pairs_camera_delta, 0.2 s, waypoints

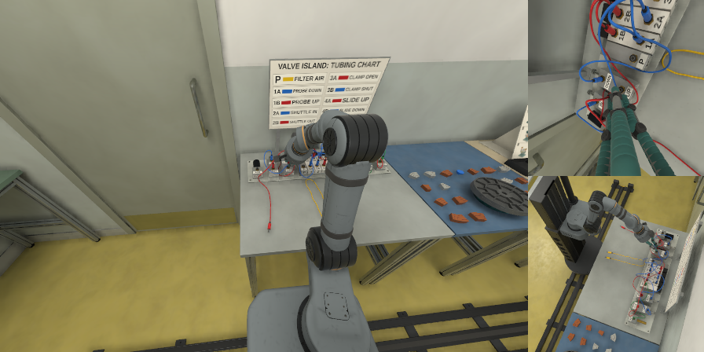R 124 -69 849, -5 18 98, 90 43 -3, 14. Base. Head -5 44. Camera 636, 0 -72 -69

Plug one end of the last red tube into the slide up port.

position x=+0 y=+4 z=+3 grip=-14 | base forward=+0 left=+0 turn_left=+0.0
